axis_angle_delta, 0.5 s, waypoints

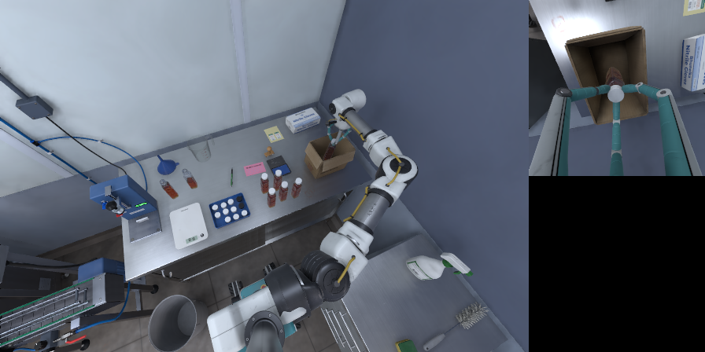R 557 -682 1129, 7 -7 -99, 74 -66 10, 25, tips 0 -20 199, 16 8 198, -17 9 198. Base. Camera 39 -41 1998, 47 -20 -86, -40 -91 -1

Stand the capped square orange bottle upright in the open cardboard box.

position: -0.1 0.1 -5.0; rotation: 0.23 -0.97 0.10 0.2; gripper: 2.2; thumb: 0.0 2.9 -1.0; index: -3.2 -2.2 -1.7; middle: 3.4 -2.4 -1.8
base: 0.0 0.0 0.0
